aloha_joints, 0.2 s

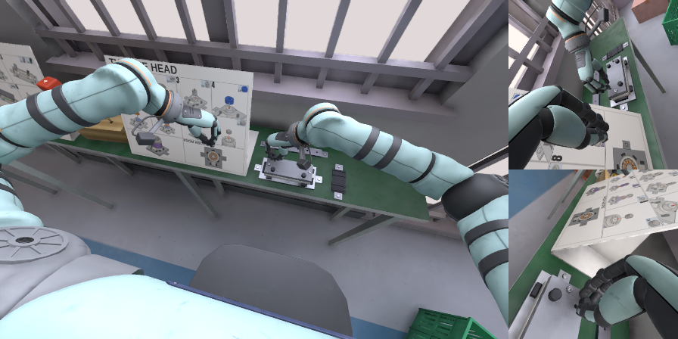R joints 66 31 -61 99 81 -68 21, 460 49 842, 0 0 -100, 31 95 0, 6, tips 13 29 104, 21 47 105, 6 49 105. L joints 36 80 -24 130 108 -69 13, 401 215 944, 0 0 -100, -50 86 0, 0, tips 13 -35 105, 20 -42 105, 6 -42 106. Torso joints 219. Base. Head 14 52. Camera 144 20 1324, 47 15 -87, 24 -97 -4
[0.632, 1.391, -0.425, 2.276, 1.878, -1.212, 0.234, 0.00, 0.013, -0.035, 0.105, 0.020, -0.042, 0.105, 0.006, -0.042, 0.106, 1.148, 0.545, -1.069, 1.722, 1.420, -1.194, 0.374, 0.08, 0.013, 0.029, 0.104, 0.021, 0.047, 0.105, 0.006, 0.049, 0.105, 0.219, 0.000, 0.000, 0.000, 0.245, 0.908]

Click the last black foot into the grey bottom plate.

[0.632, 1.391, -0.425, 2.276, 1.878, -1.212, 0.234, 0.00, 0.013, -0.040, 0.103, 0.020, -0.040, 0.105, 0.005, -0.040, 0.104, 1.148, 0.545, -1.069, 1.722, 1.420, -1.194, 0.375, 0.00, 0.015, 0.038, 0.102, 0.020, 0.042, 0.104, 0.005, 0.045, 0.103, 0.219, 0.000, 0.000, 0.000, 0.244, 0.908]
